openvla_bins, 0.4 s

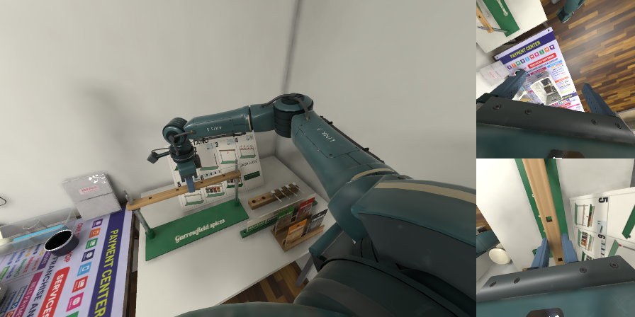R -166 96 555, 0 82 58, -42 -52 74, 23. L -437 51 16, 0 82 57, -21 56 -80, 110. Base. Head -35 35. Camera 604, 0 -81 -58

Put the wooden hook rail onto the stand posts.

128 133 132 125 129 126 2 128 128 128 128 128 128 255 128 128 128 128 128
